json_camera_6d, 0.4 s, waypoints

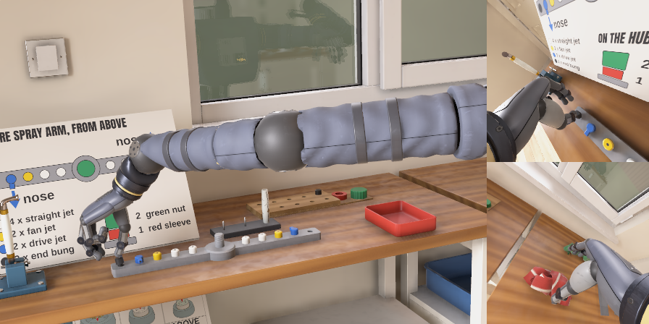R 679 -149 1513, 5 97 24, -18 -23 96, 96, tips 15 -12 123, 21 106 124, 4 106 125, -13 107 122, -28 104 102. L -257 171 1302, 7 96 26, 99 -3 -14, 21, tips 16 -30 123, 24 -65 125, 6 -65 125, -10 -41 66, -21 -39 60. Base. Camera 1314, -6 -97 -24
{"right": {"position": [0.679, -0.149, 1.513], "rotation": [-0.983, 0.092, -0.159, -0.177, -0.231, 0.957], "gripper": 0.096, "thumb": [0.015, -0.012, 0.123], "index": [0.021, 0.106, 0.124], "middle": [0.004, 0.106, 0.125], "ring": [-0.013, 0.107, 0.122], "little": [-0.028, 0.104, 0.102]}, "left": {"position": [-0.257, 0.171, 1.302], "rotation": [0.129, -0.270, 0.954, 0.990, -0.029, -0.141], "gripper": 0.021, "thumb": [0.016, -0.030, 0.123], "index": [0.024, -0.065, 0.125], "middle": [0.006, -0.065, 0.125], "ring": [-0.010, -0.041, 0.066], "little": [-0.021, -0.039, 0.060]}, "base": [0.000, 0.000, 0.000]}

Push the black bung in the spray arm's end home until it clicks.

{"right": {"position": [0.674, -0.149, 1.514], "rotation": [-0.983, 0.097, -0.158, -0.177, -0.229, 0.957], "gripper": 0.096, "thumb": [0.015, -0.012, 0.123], "index": [0.021, 0.106, 0.124], "middle": [0.004, 0.106, 0.125], "ring": [-0.013, 0.107, 0.122], "little": [-0.028, 0.104, 0.102]}, "left": {"position": [-0.258, 0.193, 1.303], "rotation": [0.132, -0.246, 0.960, 0.990, -0.023, -0.142], "gripper": 0.034, "thumb": [0.010, -0.016, 0.126], "index": [0.024, -0.065, 0.125], "middle": [0.006, -0.065, 0.125], "ring": [-0.010, -0.041, 0.066], "little": [-0.021, -0.039, 0.060]}, "base": [0.000, 0.000, 0.000]}
